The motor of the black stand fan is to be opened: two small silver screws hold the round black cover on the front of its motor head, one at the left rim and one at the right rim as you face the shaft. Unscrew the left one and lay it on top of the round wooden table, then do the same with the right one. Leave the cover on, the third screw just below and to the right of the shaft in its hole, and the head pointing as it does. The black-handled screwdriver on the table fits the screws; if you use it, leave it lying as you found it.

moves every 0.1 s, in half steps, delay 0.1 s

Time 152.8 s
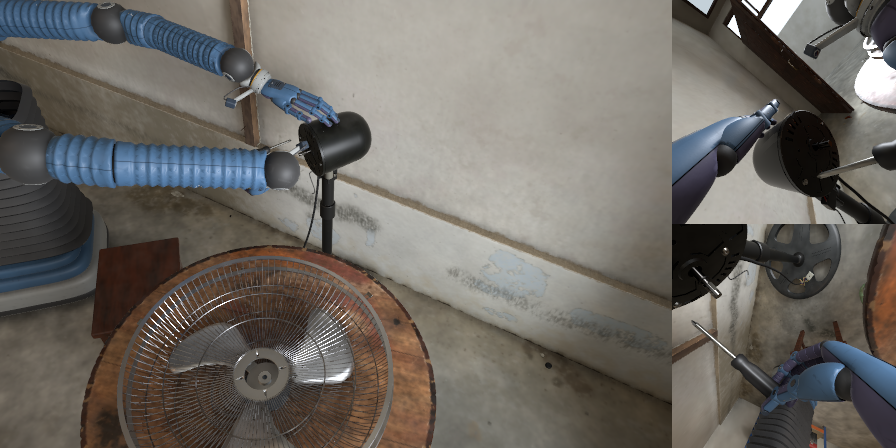C546 R453697488439506579501600493022t516524645i523561642m506561642r490545633e361649431 L488693517544589488419546536016t562380584i526355626m505344631r486355627e342661600

L493508503i500501500
L493510503i500503501
L494494502500500500500r500502502
L494490502501500502500i500507505m500502501r499505504
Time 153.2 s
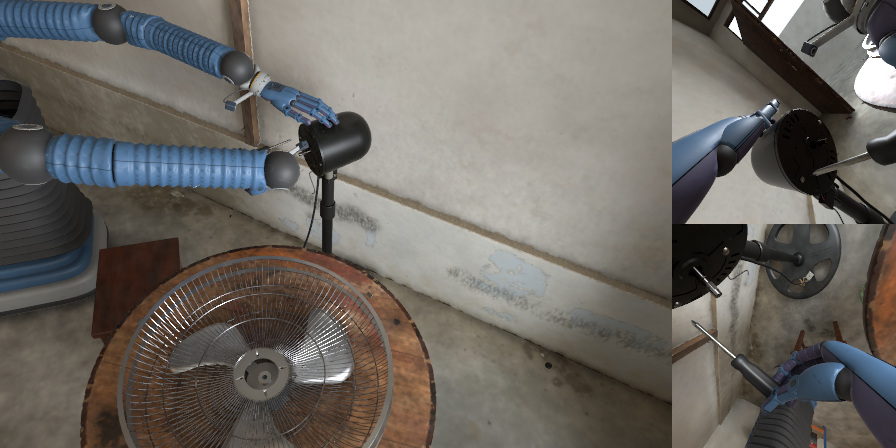C546 R452697488439506579501600494022t516524645i523561642m506561642r490545633e361649431 L488694517545588488419547536017t562380584i525353624m505343630r485353625e342662601

R496494502 Li501507506r499506505
Li501504504r499505504
L493498503i501504504
Li500503503m500499500r500503501
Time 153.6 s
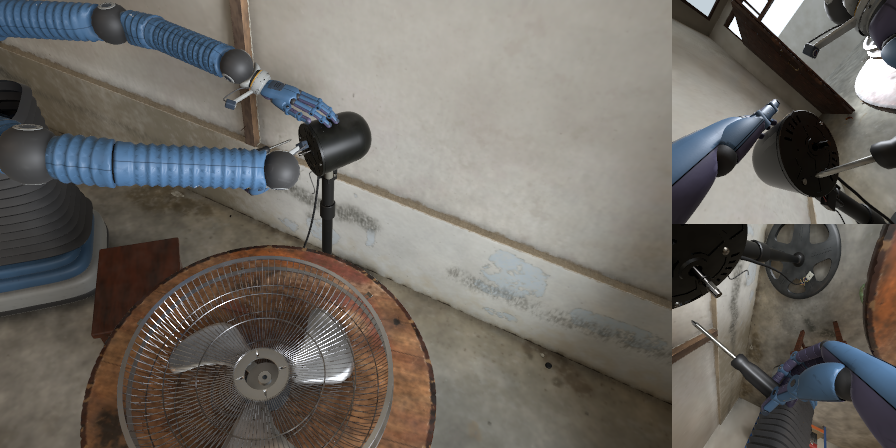C546 R452697489439506579501600494022t516524645i523561642m506561642r490545633e361649431 L488693517545588488419546536015t562380584i526356627m505345631r485357629e342661600

Li500502502r501501500
Li500502501r501499498
L494506502i500500499r502498497
L494510502i500497497r502497497
L493514503
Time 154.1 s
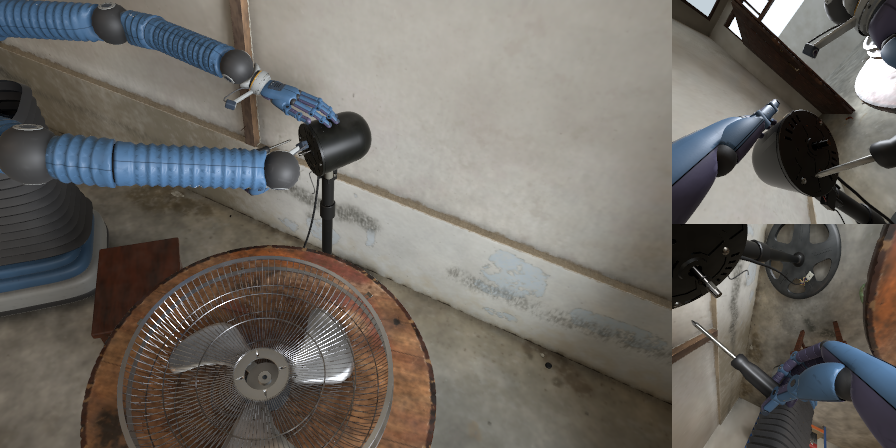C546 R452697489439506579501600494022t516524645i523561642m506561642r490545633e361649431 L488694517545588488419547536016t562380584i526354626m505344631r485356626e342662600

L493516503i499502500m500502500r501500501
L495516504502498504500i499505503r500504505
L496518506i499510507m499506504r499504505
L495522509502496506500i499508507m499510507r498506506
